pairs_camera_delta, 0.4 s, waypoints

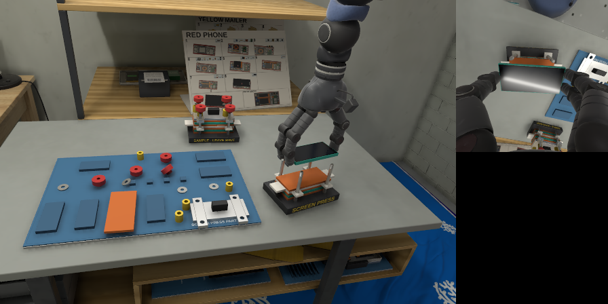R 195 -7 773, -7 85 52, -90 17 -40, 119, tips 0 -72 177, 15 69 178, -15 69 178. Base. Camera 522, 7 -85 -52

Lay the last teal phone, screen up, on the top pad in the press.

position x=-5 y=+43 z=+27 rotation rx=+0.0 ry=-0.1 rz=+0.0 grip=-15 thumb thumb_x=+0 thumb_y=+13 thumb_z=+1 index index_x=+0 index_y=-11 index_z=+1 middle middle_x=+0 middle_y=-12 middle_z=+1 | base forward=+0 left=+0 turn_left=+0.0
